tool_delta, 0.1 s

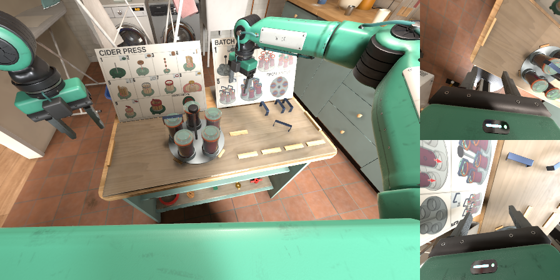R 125 398 600, 0 100 1, 60 1 -80, 86. L -328 310 271, 0 100 0, 85 0 52, 57. Camera 540, 0 80 60, 100 0 0

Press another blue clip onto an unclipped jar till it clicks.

R538532519500500518500 L500500500
